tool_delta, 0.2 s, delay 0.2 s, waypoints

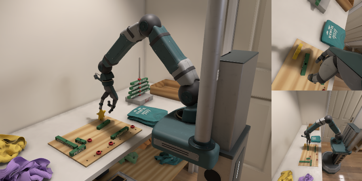R -169 510 1143, -40 82 -40, 76 54 36, 29, tips 15 17 125, 15 77 125, 6 44 74. Base. Camera 1371, 0 33 94, 100 0 0

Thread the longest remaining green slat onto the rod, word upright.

R481432573484497521501t500500500i500501500m500500500 B500500499
